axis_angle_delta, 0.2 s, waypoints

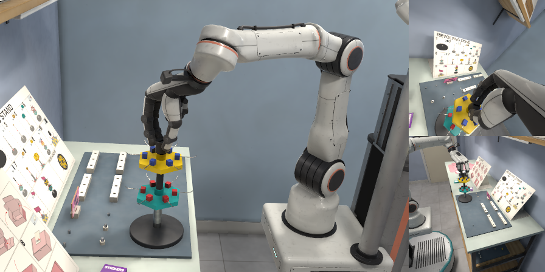R 533 143 280, 3 0 -100, 58 -82 2, 20, tips 22 46 176, 34 85 178, 9 89 178, -15 61 80, -31 60 72. Base. Camera 543 1111 721, -11 -91 -40, -99 8 9

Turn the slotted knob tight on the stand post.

position: 0.1 0.0 -0.1; rotation: -0.03 0.07 -1.00 15.9; gripper: 0.5; thumb: 0.1 1.2 -0.3; index: -0.2 -0.7 -0.2; middle: 0.0 -0.6 -0.2; ring: 0.0 0.0 0.0; little: 0.1 -0.1 0.0
base: 0.0 0.0 0.0
